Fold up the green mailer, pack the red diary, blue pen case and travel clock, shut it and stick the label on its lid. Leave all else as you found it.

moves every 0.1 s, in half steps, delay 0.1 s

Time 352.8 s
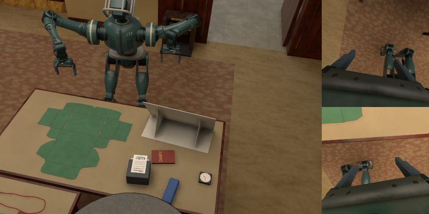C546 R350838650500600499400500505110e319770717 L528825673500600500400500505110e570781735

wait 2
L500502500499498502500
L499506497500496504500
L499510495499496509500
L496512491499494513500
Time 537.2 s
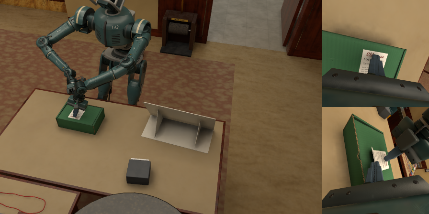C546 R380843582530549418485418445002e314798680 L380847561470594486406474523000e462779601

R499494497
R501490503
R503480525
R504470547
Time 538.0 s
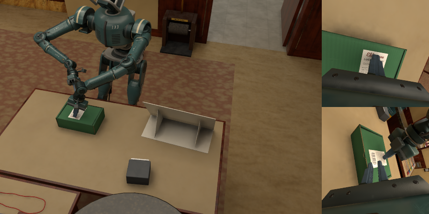C546 R379834596529550418485418445014e307793690 L380847561470594485406474523000e462779601

R482470548 L503496507
L505486515
R500500500 L510488537
L514498553
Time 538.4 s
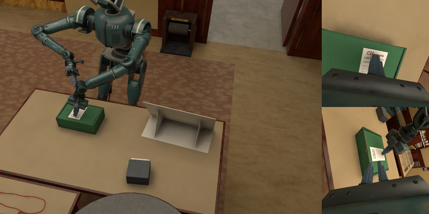C546 R375827607529550418485418445014e302787700 L380846563471595486406474523000e463778601

L510512541
L504520516
L501516503
L500506500
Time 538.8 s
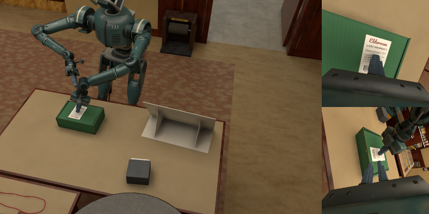C546 R375827607529550419486418445014e303787700 L382848571471594485406474523000e468777599

L501496505
L503486514
L510488537
L514498553
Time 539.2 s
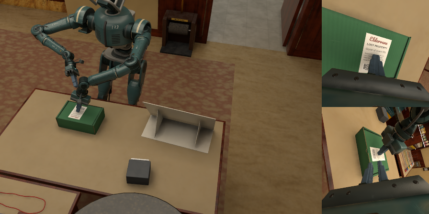C546 R375827607529550419485418444014e302787700 L382846572471595486406475523000e468776599

L511512540502500501500
L502520515
L501516503
hold
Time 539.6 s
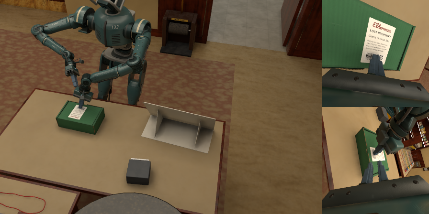C546 R375827607529550419485418445014e302787700 L384848580470594486406474523000e472775599

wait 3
R499500497
hold
R498500499
hold
hold
R497488505500500500509 L509470501500502500510
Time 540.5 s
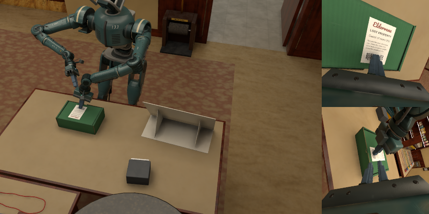C546 R375827607529550418485418445014e302787700 L384848580470594486406474523000e472775599

R493476512500500500518 L522436502500502500520
R492470514 L541426502500500500500e549448497
R492472514500500500513 L556438504500500500529e559454499
R492472514 L562446503e564464502
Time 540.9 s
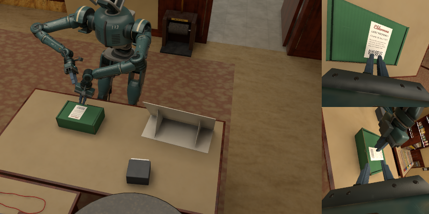C546 R374823609529550418486418445032e301784702 L389837580470594486406474524015e478769598

R493472512500500500509 L563446504501500498526e565474505
R493474512 L561452504e563478508
R494478510 L552458504
R495486509 L534472502
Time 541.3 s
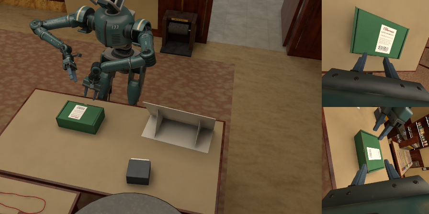C546 R372817612529550418486418445050e300780706 L403826581470594486406474524050e493762599

R496490502 L518484502
hold
R500500500
hold
